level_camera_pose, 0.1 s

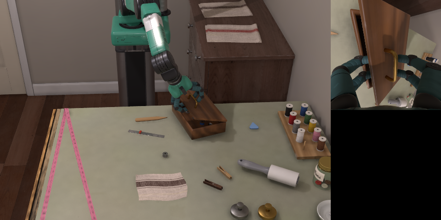R 105 1067 1559, 47 87 18, 81 -50 31, 41, tips 18 -28 131, 18 28 131, -18 28 131, -18 -29 131. Camera 1162, 0 58 82, 100 0 0
R526767640547587518581450531041t500500500i500500500m500500500r500500500

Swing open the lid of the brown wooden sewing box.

R529764641551584519578445530040t500501500
